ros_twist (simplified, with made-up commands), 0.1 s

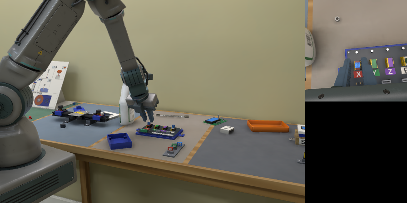R 553 -118 50, 52 8 -85, 16 -99 0, 19. Base. Camera -357 -737 382, 81 53 -23, 55 -84 -1

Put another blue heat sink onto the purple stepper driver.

twist: {linear: {x: -0.065, y: 0.140, z: 0.052}, angular: {x: -0.05, y: 0.07, z: 0.15}}
gripper: {position: 0.022}
cmd_vel: {linear: {x: 0.000, y: 0.000}, angular: {z: 0.00}}
